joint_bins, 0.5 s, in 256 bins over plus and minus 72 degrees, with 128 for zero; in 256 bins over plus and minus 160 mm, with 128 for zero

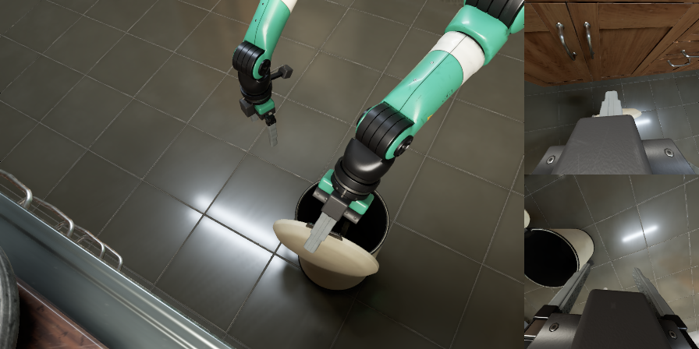R joints 8 13 38 0 -51 19, 261 -237 524, 0 0 -100, -45 -89 0, 80. L joints -18 31 43 0 -39 16, 515 37 689, 54 -17 -82, -7 -99 15, 0. Torso joints 233. Camera 719 144 1377, -36 -33 -88, -52 85 -10

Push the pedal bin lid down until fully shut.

128 128 129 128 128 128 255 128 127 130 128 127 128 0 94
